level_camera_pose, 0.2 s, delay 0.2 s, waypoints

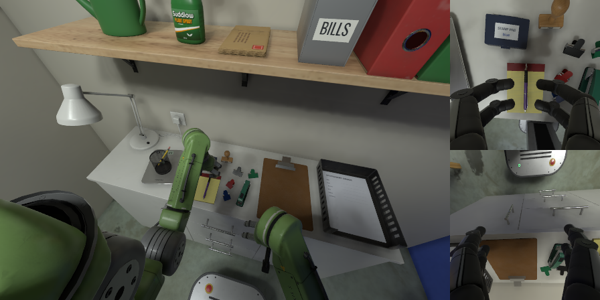R 140 621 167, 11 97 21, -95 4 30, 126, tips 18 -74 147, 18 74 147, -18 74 147, -18 -74 147. L -82 634 437, 4 98 21, 98 0 -20, 32, tips 19 24 131, 18 -24 131, -18 -24 131, -18 24 130. Camera 730, 0 74 67, 100 0 0
R535655292511597521405504530126t500500500i500500500m500500500r500500500 L480658359504598521598500480032t500500500i500500500m500500500r500500500

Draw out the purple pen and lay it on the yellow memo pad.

done
